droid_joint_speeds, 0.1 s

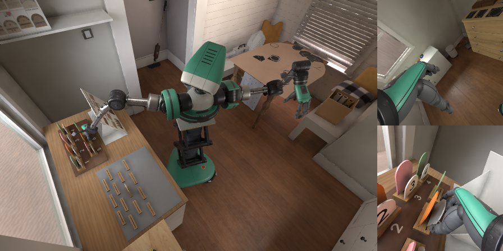R joints 32 111 -119 70 95 -33 138, -156 -819 88, -3 -23 -97, -94 -32 10, 49, tips 15 3 124, 15 90 126, 6 45 66, -10 41 59, -21 40 54. L joints 123 76 -59 100 93 -115 23, 343 392 591, 0 0 -100, -100 0 0, 96, tips 15 12 123, 21 -106 124, 4 -106 125, -13 -107 122, -28 -104 102. Torso joints 342. Base. Camera 801 -376 1268, -57 23 -79, 29 95 6

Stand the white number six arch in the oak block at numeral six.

[-0.03, 0.02, 0.08, 0.06, -0.07, -0.05, 0.07, 0.64, 0.000, 0.000, 0.000, 0.000, 0.000, 0.000, 0.000, 0.000, 0.000, 0.000, 0.000, 0.000, 0.000, 0.000, 0.000, 0.00, 0.00, 0.00, 0.00, 0.00, 0.00, 0.00, 0.00, 0.000, 0.000, 0.000, 0.000, 0.000, 0.000, 0.000, 0.000, 0.000, 0.000, 0.000, 0.000, 0.000, 0.000, 0.000, 0.000, 0.000, 0.000, 0.00]
